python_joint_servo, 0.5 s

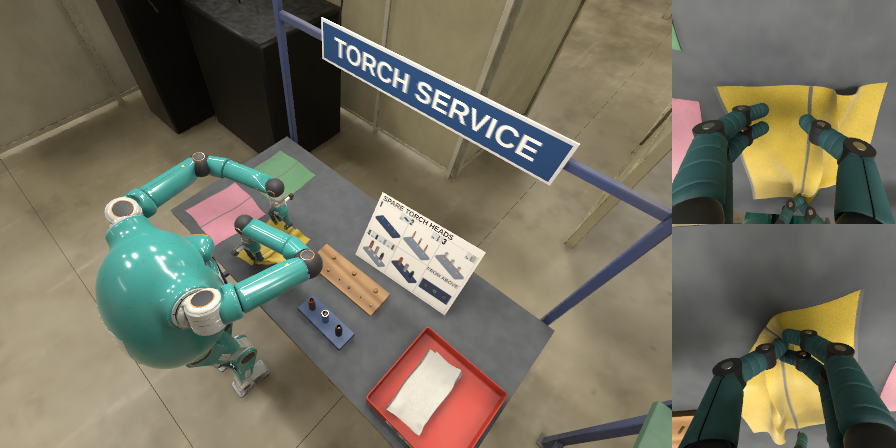R joints 86 35 -81 120 79 -82 13, 308 -13 881, 0 2 -100, 2 100 2, 0, tips 0 -5 142, 12 6 145, -12 0 142. L joints 89 32 -78 81 -93 83 -21, 487 31 892, -1 1 -100, 4 -100 -1, 33, tips 0 26 145, 12 -25 146, -12 -25 147. Torso joints 483. Base. Camera -1 -768 2166, 42 40 -82, 70 -72 0
right.servo_j([1.504, 0.619, -1.411, 2.087, 1.379, -1.436, 0.230])
right.gripper.move(0.000)
right.move_thumb(0.000, -0.005, 0.142)
right.move_index(0.012, 0.006, 0.145)
right.move_middle(-0.012, 0.000, 0.142)
left.servo_j([1.559, 0.562, -1.365, 1.420, -1.621, 1.452, -0.360])
left.gripper.move(0.033)
left.move_thumb(0.000, 0.026, 0.145)
left.move_index(0.012, -0.025, 0.146)
left.move_middle(-0.012, -0.025, 0.147)
torso.move(0.483)
base.move(0.000, 0.000, 0.000)

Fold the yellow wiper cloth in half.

right.servo_j([1.503, 0.620, -1.411, 2.088, 1.379, -1.435, 0.229])
right.move_thumb(0.000, 0.012, 0.132)
right.move_index(0.012, -0.010, 0.137)
right.move_middle(-0.012, -0.008, 0.137)
left.servo_j([1.567, 0.499, -1.365, 1.372, -1.621, 1.450, -0.302])
left.gripper.move(0.034)
